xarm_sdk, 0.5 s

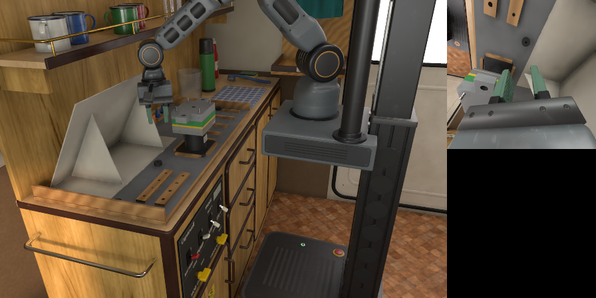R 477 267 966, 0 0 -100, 84 55 0, 34. Base. Camera -80 1121 1341, 34 -83 -44, -93 -37 -2
arm.set_servo_cartesian([477.0, 266.5, 965.5, -179.7, 0.1, 123.4])
arm.set_gripper_position(306)
base.move(0.0, 0.0, 0.0)

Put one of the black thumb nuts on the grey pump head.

arm.set_servo_cartesian([482.3, 286.2, 866.4, -180.1, 0.2, 136.9])
base.move(-0.1, 0.0, 0.0)
